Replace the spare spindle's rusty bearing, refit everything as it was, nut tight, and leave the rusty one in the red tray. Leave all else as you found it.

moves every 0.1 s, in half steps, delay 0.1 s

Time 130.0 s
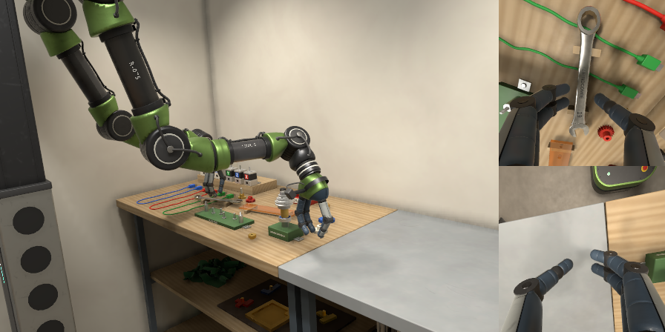C512 R536599512499600500443500582025t500478645i512521647m488521647e448533492 L460607666500600499553500585035t500527645i512474646m488474646e388528596

L498454499
L500476500
hold
L498496499
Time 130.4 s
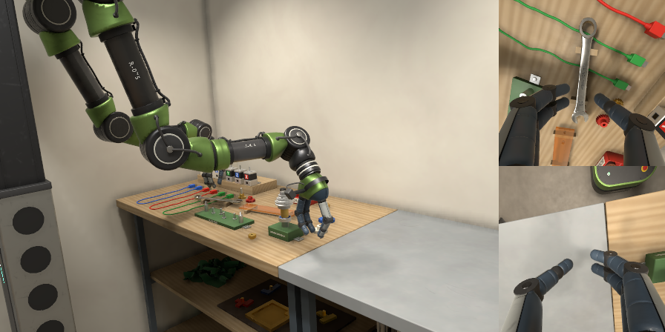C512 R536599512499600500443500582025t500478645i512521647m488521647e448533492 L460600666500600499553501585035t500527645i512474646m488474646e387529594

hold
hold
hold
hold
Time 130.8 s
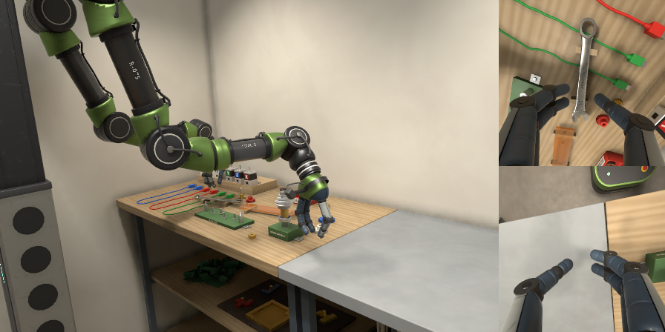C512 R536599512499600500442500582025t500478645i512521647m488521647e448533492 L460599666500600499553501585035t500527645i512474646m488474646e386529594

hold
hold
hold
hold
